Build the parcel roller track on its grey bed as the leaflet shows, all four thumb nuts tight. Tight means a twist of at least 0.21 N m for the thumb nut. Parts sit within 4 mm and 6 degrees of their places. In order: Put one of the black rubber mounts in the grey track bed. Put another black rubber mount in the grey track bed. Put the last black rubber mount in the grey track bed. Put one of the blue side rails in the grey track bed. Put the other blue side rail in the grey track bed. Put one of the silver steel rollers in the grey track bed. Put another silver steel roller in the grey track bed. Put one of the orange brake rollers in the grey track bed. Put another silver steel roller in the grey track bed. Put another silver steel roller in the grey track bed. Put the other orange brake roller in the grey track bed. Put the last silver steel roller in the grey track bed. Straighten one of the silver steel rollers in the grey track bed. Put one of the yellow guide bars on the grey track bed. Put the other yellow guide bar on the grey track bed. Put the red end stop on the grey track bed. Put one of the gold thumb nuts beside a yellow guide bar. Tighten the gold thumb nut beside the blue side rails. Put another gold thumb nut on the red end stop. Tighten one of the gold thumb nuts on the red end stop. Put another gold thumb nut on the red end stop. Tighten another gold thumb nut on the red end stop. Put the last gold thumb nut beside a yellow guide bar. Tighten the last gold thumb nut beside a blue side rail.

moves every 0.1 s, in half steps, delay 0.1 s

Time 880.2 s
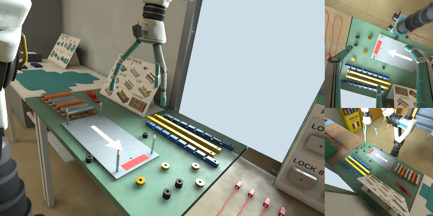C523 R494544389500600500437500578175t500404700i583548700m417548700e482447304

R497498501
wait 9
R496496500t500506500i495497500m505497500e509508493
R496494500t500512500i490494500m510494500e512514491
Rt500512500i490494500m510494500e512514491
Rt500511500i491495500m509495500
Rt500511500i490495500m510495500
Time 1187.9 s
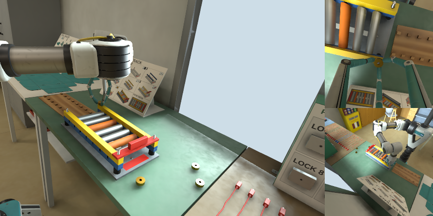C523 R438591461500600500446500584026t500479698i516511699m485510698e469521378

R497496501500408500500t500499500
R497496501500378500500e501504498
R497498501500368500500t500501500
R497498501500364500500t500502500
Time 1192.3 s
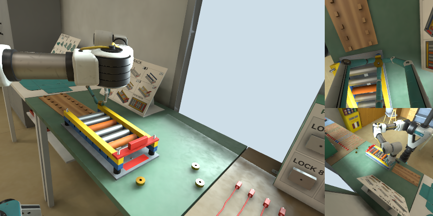C523 R439591461500600500600500493022t500481698i514509698m486509698e469527379

R495498501501638498500
R495500501503638499500i478484490m521482490e501494494
R495500504503636499500
R495500504502636501500
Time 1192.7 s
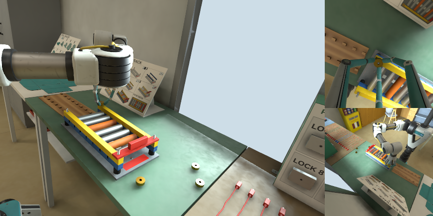C523 R439591461500600500560500420022t500481698i513509698m486509698e469526378

R495500504500636500500
R497500505500638500500
R497498505501638498500
R497498505501638498500
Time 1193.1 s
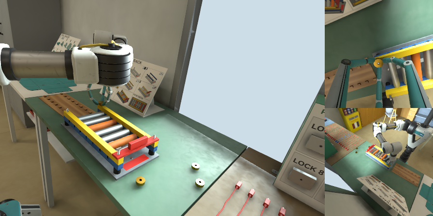C523 R438591461500600499481499402022t500481698i513509698m486509698e469526379

R498500503501632498500e501490494
R500500504501608498500
R500498504501582498500
R500498504500564500500i478483489m521481489
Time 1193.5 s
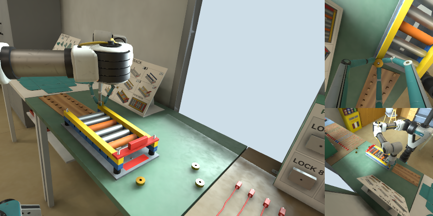C523 R438591461500600499419500441022t500481698i514509698m486509698e469524379

R501500503502556501500
R501500503503554499500
R501498503501554498500
R501498503501554498500i477484490m519480490
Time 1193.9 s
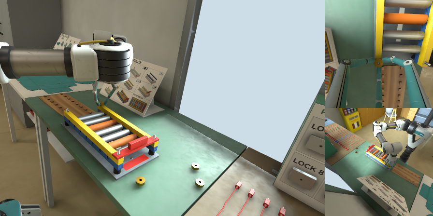C523 R438591461500600500404500473022t500481698i514508698m486509698e469524378

R501498503500554500500
R502498501500552500500
R502498501500554500500i475486489m518479490
R502498501501554498500
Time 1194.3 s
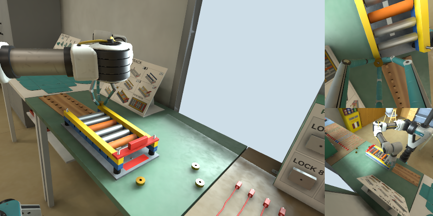C523 R438591461500600500400500505022t500481698i515507698m487510698e469523379

R502498501501554498500
R500498500501554498500i474488489m516477490
R501498498500552500500
R501498498500542500500
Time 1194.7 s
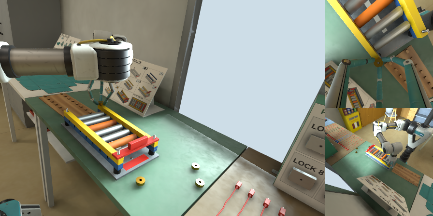C523 R438591462500600500407500537022t500480698i516507698m488510697e469523378

R501498498500532500500i473490489m515475490
R501498498500524500500
R501498498500520500500
R501498498500518500500i473492490m514473490
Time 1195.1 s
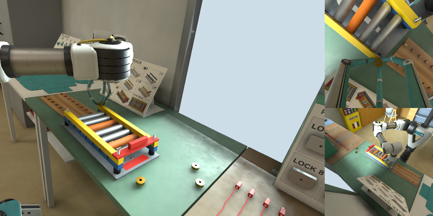C523 R438591462500600500415500553022t500480698i516506698m488510698e469523378

R501498498501520498500
R501498498501520498500
R498498499500500500500i472493490m513471490
hold
